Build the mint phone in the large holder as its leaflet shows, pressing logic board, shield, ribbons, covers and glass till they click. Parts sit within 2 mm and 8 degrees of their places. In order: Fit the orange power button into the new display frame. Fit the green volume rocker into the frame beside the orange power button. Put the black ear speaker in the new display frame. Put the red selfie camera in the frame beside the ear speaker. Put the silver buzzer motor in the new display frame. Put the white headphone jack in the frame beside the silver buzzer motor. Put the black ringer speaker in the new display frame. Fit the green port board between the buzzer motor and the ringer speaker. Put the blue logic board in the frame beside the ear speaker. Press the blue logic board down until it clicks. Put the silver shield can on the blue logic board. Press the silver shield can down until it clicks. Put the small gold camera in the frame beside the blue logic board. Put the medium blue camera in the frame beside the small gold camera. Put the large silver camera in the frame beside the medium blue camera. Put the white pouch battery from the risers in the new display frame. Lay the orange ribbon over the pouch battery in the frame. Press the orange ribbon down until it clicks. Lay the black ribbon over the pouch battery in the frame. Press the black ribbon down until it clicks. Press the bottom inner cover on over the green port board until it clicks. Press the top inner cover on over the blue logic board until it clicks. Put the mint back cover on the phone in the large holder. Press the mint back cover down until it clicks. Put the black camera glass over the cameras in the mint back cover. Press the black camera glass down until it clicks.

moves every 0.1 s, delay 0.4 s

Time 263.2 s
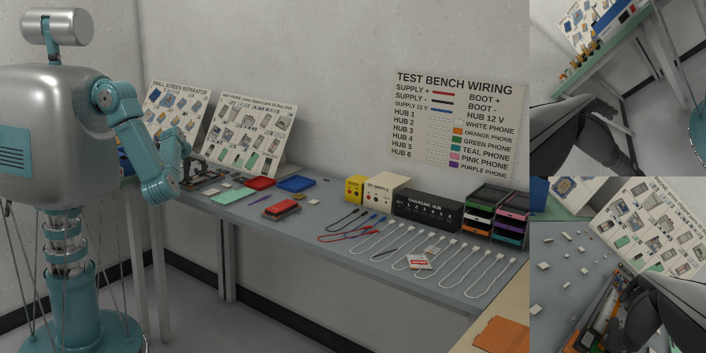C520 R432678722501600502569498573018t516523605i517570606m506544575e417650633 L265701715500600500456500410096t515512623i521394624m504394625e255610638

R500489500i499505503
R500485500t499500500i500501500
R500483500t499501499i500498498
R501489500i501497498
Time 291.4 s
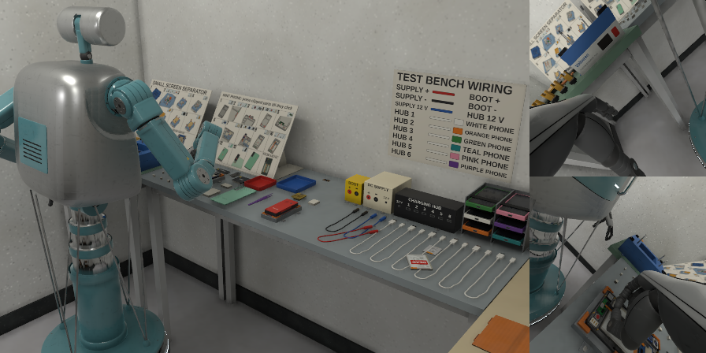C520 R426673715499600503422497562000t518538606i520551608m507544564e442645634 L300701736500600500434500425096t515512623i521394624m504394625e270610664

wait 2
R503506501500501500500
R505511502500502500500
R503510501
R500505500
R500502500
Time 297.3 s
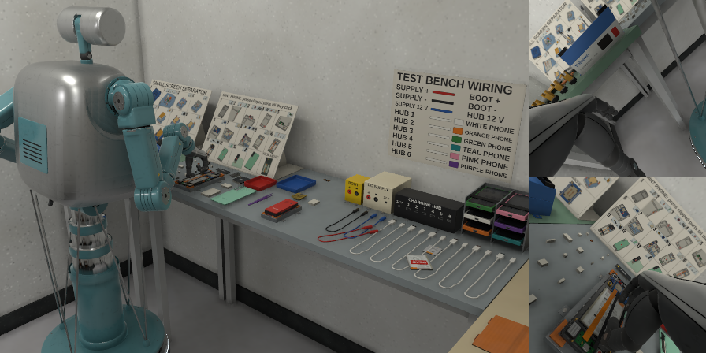C520 R434674720500600500562499578019t517524606i517571608m506544574e410658636 L300701736500600500434500425096t515512623i521394624m504394625e270610664

R500503500
R499502500500501500500
R499502499500505500500e498500501
R499502499500508500500e500500501
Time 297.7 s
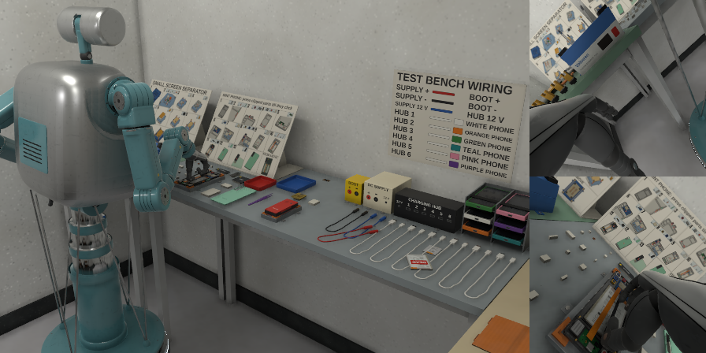C520 R434677720501600500562499579019t517524606i517571608m506544574e409657635 L300701736500600500434500425096t515512623i521394624m504394625e270610664

R499503499500506500500e505499500
hold
R499505499e505499498
R499507499e503499497
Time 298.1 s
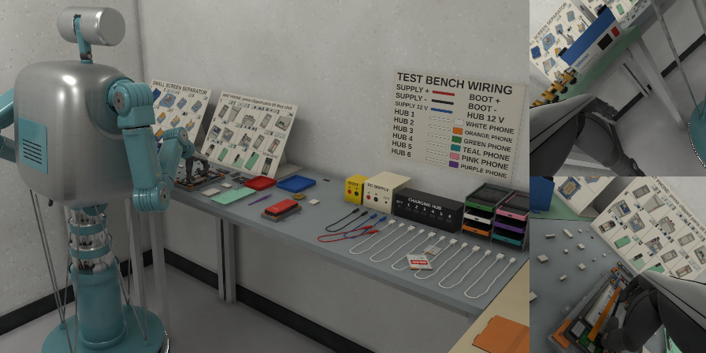C520 R434677720501600501565499576019t516524606i517571608m506544574e409658635 L300701736500600500434500425096t515512623i521394624m504394625e270610664

R499509499t501499501e500499497
R499510499i500499501e498499497
R499510499e499500497
Rt501498502
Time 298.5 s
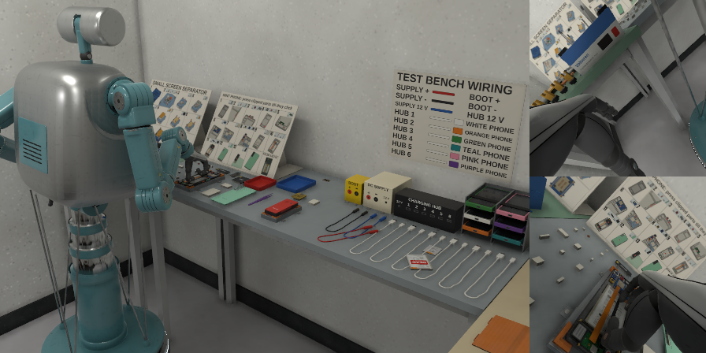C520 R434677720501600501568498573018t516524606i517571607m506544574e411657634 L300701736500600500434500425096t515512623i521394624m504394625e270610664

hold
Rt502498502i500499502
hold
hold
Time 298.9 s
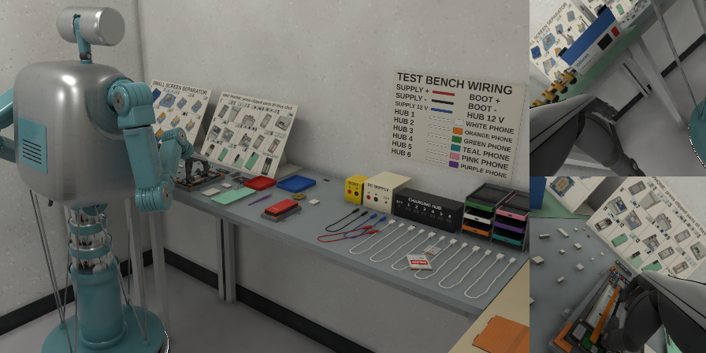C520 R434677720501600502568498573018t516524605i517571607m506544574e411657634 L300701736500600500434500425096t515512623i521394624m504394625e270610664

R498506499t501497502i499502502
R498501499t501496502
R499495499i499503502
R499490499t501497502
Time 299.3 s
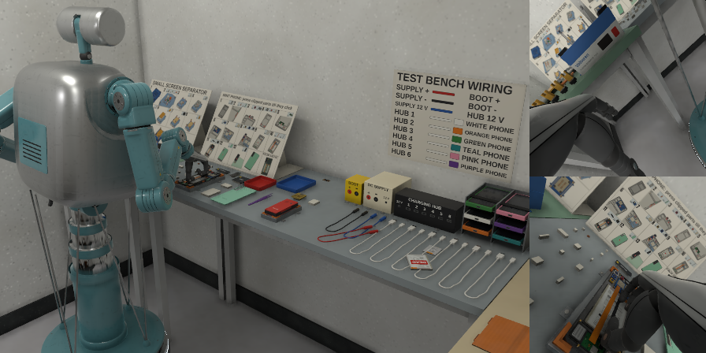C520 R434677720501600502568498573019t517523606i517570607m506544574e411657634 L300701736500600500434500425096t515512623i521394624m504394625e270610664

R500485500t499500500i500501500
R500483501t499502499i500500499
R500489500i500499499
R500496500
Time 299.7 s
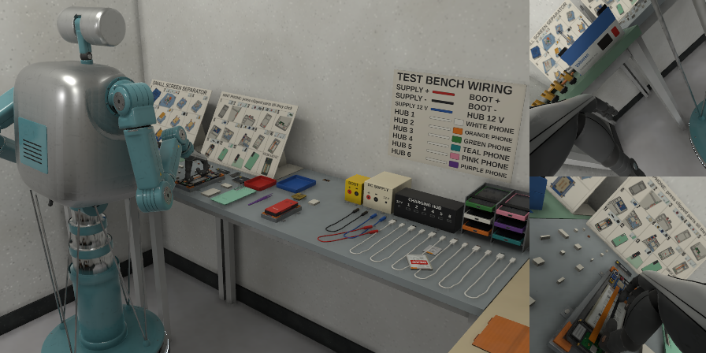C520 R434676720501600501568499573023t517520607i516572609m506544574e411657635 L300701736500600500434500425096t515512623i521394624m504394625e270610664

hold
hold
hold
Rt501498503i500504505m500500504
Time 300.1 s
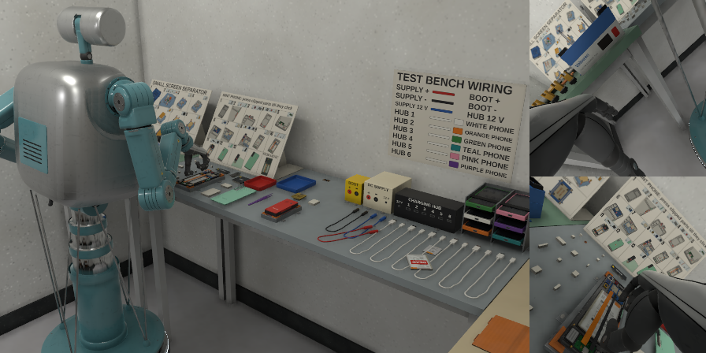C520 R433670720501600501568499573022t517521607i516572608m506544574e412657638 L300701736500600500434500425096t515512623i521394624m504394625e270610664

Rt502490513i500514515m500502521
Rt501478517i501526516m498523542
Rt500471512i503528509m498555544
Rt499476504i505517502m499553529
Rt498487500i504507499m501541509
Rt498495499m501519500
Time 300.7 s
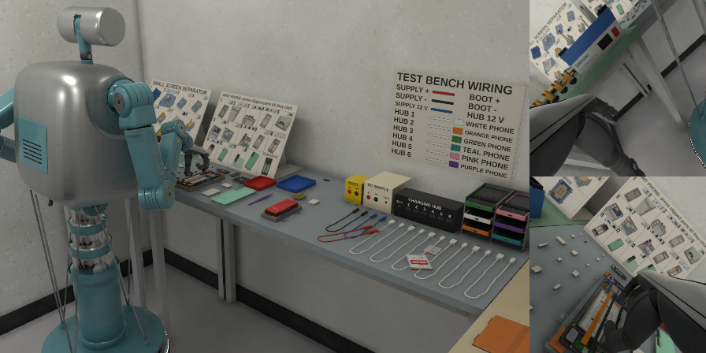C520 R434670720501600501568499573032t518516615i516582619m506543588e412657638 L300701736500600500434500425096t515512623i521394624m504394625e270610664

Ri501501500
hold
hold
R502497503500496500500t499507501i500491501m500495500
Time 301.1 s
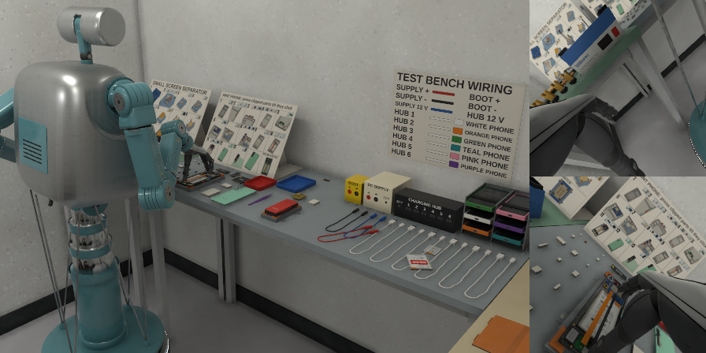C520 R434670720501600501568499573096t517489623i521605624m504601626e412657638 L300701736500600500434500425096t515512623i521394624m504394625e270610664

R505495507500490500500t499512501i500488501m500490500
R509496513499482500500t500514501i500488500m500487500
R513498518499475500500t500511500i500489500m500487500
R515499522500469500500t500510500i500488500m500488500
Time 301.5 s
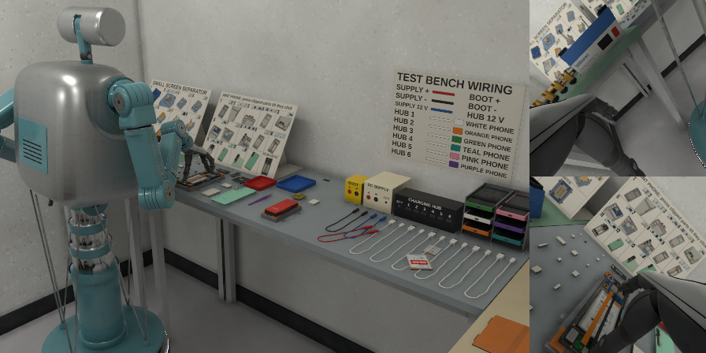C520 R434670720501600501567499574096t516489623i521606624m504607625e412657638 L300701736500600500434500425096t515512623i521394624m504394625e270610664

R516500524500466500500t500505500i500494500m500489500
R517500524500465500500t500506500i500495500m500495500
R517499525501465500500t500502500i500499500m499500500
R517499525501465500500t500506500i500496500m499500500
